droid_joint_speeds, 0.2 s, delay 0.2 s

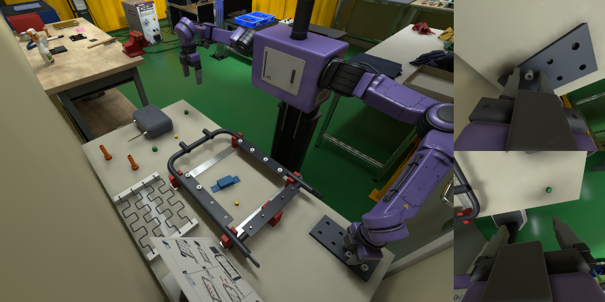R joints 150 96 50 134 -28 -138 94, 340 -350 253, 0 0 -100, 0 -100 0, 94. L joints 116 88 42 88 -65 -81 -23, 419 567 34, 0 0 -100, -71 -70 0, 39. Torso joints 755. Base. Camera 848 488 750, -45 -52 -73, -75 66 -2

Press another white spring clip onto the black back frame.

[0.00, -0.01, 0.00, 0.00, 0.00, 0.01, 0.00, 0.00, 0.00, 0.00, 0.00, -0.01, 0.00, 0.00, 0.00, 1.00, 0.000, 0.000, 0.000, 0.00]
